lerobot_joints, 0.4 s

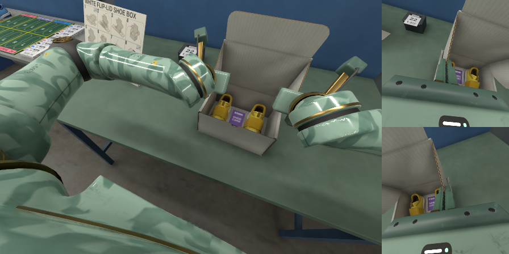R joints 95 32 -91 129 67 -119 135, 532 -94 219, 85 -2 -53, -2 -100 -1, 3. L joints 88 38 -83 132 64 -120 130, 530 131 220, 85 3 -53, 4 -100 2, 3. Torso joints 280. Base. Head 25 55. Camera 155 31 504, 52 24 -82, 42 -91 0
{"right_j1.pos": 94.8, "right_j2.pos": 31.6, "right_j3.pos": -90.8, "right_j4.pos": 128.5, "right_j5.pos": 67.5, "right_j6.pos": -119.4, "right_j7.pos": 135.5, "right_grip.pos": 2, "left_j1.pos": 87.5, "left_j2.pos": 38.4, "left_j3.pos": -83.3, "left_j4.pos": 132.3, "left_j5.pos": 64.4, "left_j6.pos": -119.9, "left_j7.pos": 129.7, "left_grip.pos": 2, "t1.pos": 279.8, "forward.pos": 0.0, "left.pos": 0.0, "turn_left.pos": 0.0, "pan.pos": 25.0, "tilt.pos": 55.0}

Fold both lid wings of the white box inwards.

{"right_j1.pos": 85.2, "right_j2.pos": 27.9, "right_j3.pos": -101.9, "right_j4.pos": 130.9, "right_j5.pos": 46.6, "right_j6.pos": -134.0, "right_j7.pos": 153.4, "right_grip.pos": 3, "left_j1.pos": 78.5, "left_j2.pos": 35.8, "left_j3.pos": -96.0, "left_j4.pos": 134.5, "left_j5.pos": 38.2, "left_j6.pos": -129.2, "left_j7.pos": 144.3, "left_grip.pos": 3, "t1.pos": 279.3, "forward.pos": 0.0, "left.pos": -0.1, "turn_left.pos": 0.0, "pan.pos": 25.0, "tilt.pos": 55.0}
